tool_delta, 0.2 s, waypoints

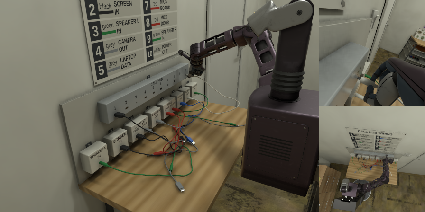R 146 365 1209, -33 91 24, 57 0 82, 2, tips 14 28 90, 15 47 92, 6 38 53, -9 36 47, -18 36 42. Base. Camera 1422, -2 40 92, 100 5 0

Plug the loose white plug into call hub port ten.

R501500500500500500498t503519488i504482486m500499501r499500500l500499501 B500500500
